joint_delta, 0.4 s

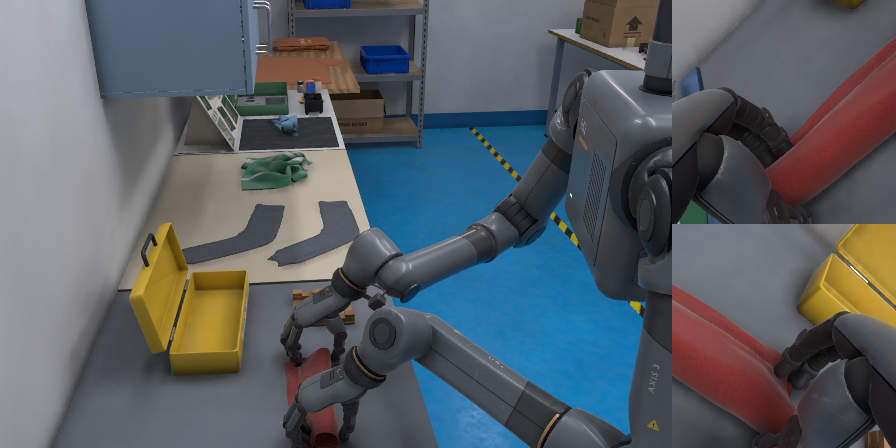R joints 14 24 -46 103 2 -67 44, 530 -59 778, -1 -1 -100, 98 20 -1, 51, tips 17 13 123, 27 81 125, 6 81 125, -16 81 121. L joints -2 20 -37 111 -13 -72 51, 486 128 777, 0 -1 -100, -99 -13 1, 42, tips 17 -17 123, 26 -75 125, 6 -76 124, -15 -77 121. Torso joints 666. Base. Camera 351 889 1495, 13 -89 -43, -99 -14 -1

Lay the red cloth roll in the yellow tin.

R500500500500500500500487t500506500i500492500m500492500r500492500 L500500500500501500500488t500494500i500507500m500507500r500508500
